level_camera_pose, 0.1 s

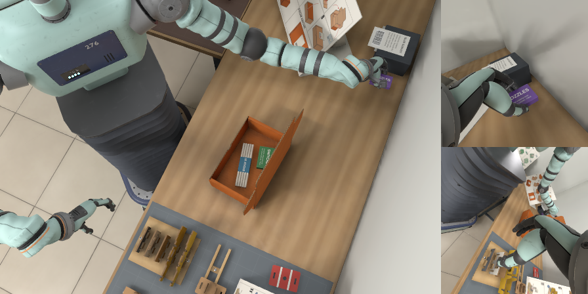R -410 1015 181, 15 98 -11, 60 0 80, 63, tips 13 2 105, 17 77 106, 3 77 106. L 391 1143 622, 44 88 -16, -41 3 -91, 35, tips 13 -14 104, 17 -61 105, 4 -61 105. Base. Camera 1212, -9 94 34, 100 9 0
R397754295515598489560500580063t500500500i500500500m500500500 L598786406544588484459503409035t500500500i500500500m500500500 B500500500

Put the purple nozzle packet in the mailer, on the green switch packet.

R398754295515598489560500580063 L597784405544588484459503409020t501481496i500511497m500507498
